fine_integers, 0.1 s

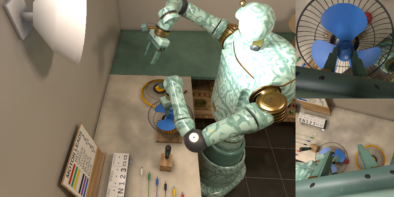R 483 -102 1275, 40 15 -91, 34 -94 0, 60. L 388 12 994, 0 0 -100, -93 -36 0, 31. Base. Camera 552 761 1964, -4 -66 -75, -100 8 -2
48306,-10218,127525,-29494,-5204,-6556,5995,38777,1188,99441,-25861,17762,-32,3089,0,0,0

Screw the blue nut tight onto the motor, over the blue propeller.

48302,-10177,127533,-29496,-5209,-6560,5995,38729,1221,99099,-25862,17767,-40,2085,0,2,1
